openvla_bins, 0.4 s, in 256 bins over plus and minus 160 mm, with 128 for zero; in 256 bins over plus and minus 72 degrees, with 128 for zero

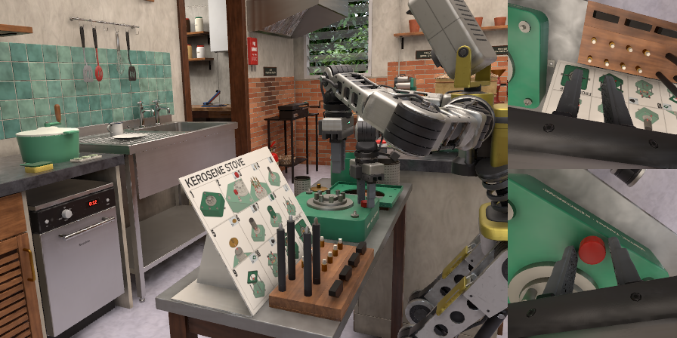R 330 97 1289, 4 98 20, 32 18 -93, 39. L 204 -6 1052, 4 98 20, -44 20 -87, 24. Base. Camera 1207, -4 -98 -20

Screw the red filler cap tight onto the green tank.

128 129 128 128 145 132 0 128 128 128 128 128 128 57 128 128 128
